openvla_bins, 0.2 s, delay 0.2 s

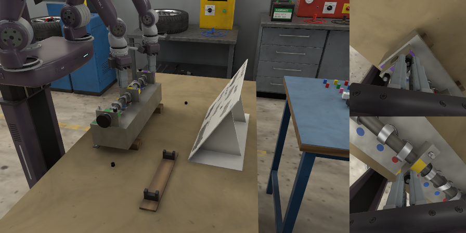R -213 -134 1123, 0 87 49, 61 38 -69, 12. L -107 -225 1279, 0 87 49, 43 44 -78, 12. Base. Camera 627, 0 -87 -49

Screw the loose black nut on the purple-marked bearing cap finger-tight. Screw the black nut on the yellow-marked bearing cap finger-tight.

129 129 128 128 128 129 60 128 128 128 128 128 128 74 128 128 128
